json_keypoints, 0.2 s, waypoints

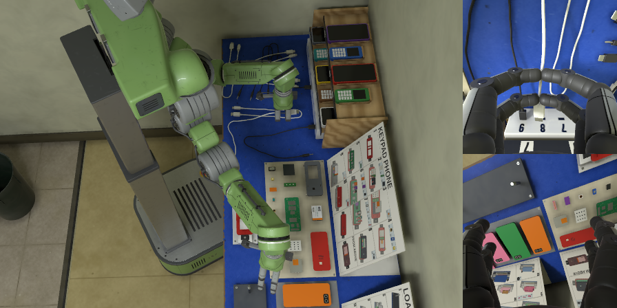R 99 -601 1007, 0 0 -100, 70 71 0, 126, tips 18 -74 147, 18 74 147, -18 74 147, -18 -74 147. L 423 -100 876, 0 1 -100, 46 89 0, 0, tips 19 8 131, 18 -5 130, -18 -8 131, -18 7 131. Base. Camera -124 -968 2527, 17 44 -88, 88 -47 -6
{"right": {"points": [98.5, -600.6, 1126.6, 47.3, -652.9, 1006.7, 149.9, -548.9, 1006.5], "thumb": [18.4, -73.9, 146.7], "index": [18.4, 73.7, 146.7], "middle": [-18.4, 73.7, 146.7], "ring": [-18.4, -73.7, 146.7]}, "left": {"points": [423.5, -100.9, 996.5, 427.6, -91.2, 876.5, 418.3, -108.9, 876.4], "thumb": [18.6, 7.6, 130.7], "index": [18.4, -5.3, 130.1], "middle": [-18.4, -7.6, 130.9], "ring": [-18.4, 7.2, 131.0]}, "base": [0.0, 0.0, 0.000]}

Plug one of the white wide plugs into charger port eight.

{"right": {"points": [97.8, -600.5, 1126.6, 47.3, -653.4, 1006.7, 148.6, -548.2, 1006.6], "index": [18.4, 73.6, 146.7], "middle": [-18.4, 73.6, 146.7], "ring": [-18.4, -73.6, 146.7]}, "left": {"points": [462.0, -110.0, 948.4, 471.1, -102.8, 828.5, 462.0, -120.6, 828.4], "thumb": [18.7, -3.0, 122.8], "index": [18.4, 10.5, 119.2], "middle": [-18.4, 10.4, 118.9], "ring": [-18.4, -10.7, 119.0]}, "base": [0.1, -0.1, 0.000]}
